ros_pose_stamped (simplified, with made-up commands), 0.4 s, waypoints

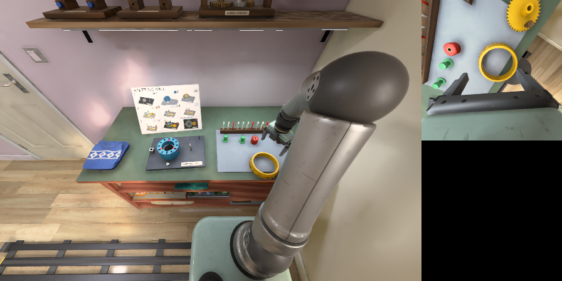R 449 -161 162, 1 0 -100, -84 -54 -1, 110. Base. Head 0 50. Camera 9 150 725, 64 0 -77, 0 -100 0
pose: {position: {x: 0.4492, y: -0.1612, z: 0.1620}, orientation: {x: -0.877, y: 0.480, z: -0.002, w: 0.003}}
gripper: {position: 0.1100}
base: {forward: 0.0000, left: 0.0000, turn_left: 0.000}
head: {pan: 0.002, tilt: 0.873}

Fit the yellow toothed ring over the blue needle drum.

pose: {position: {x: 0.4476, y: -0.1987, z: 0.1283}, orientation: {x: -0.877, y: 0.480, z: -0.003, w: 0.001}}
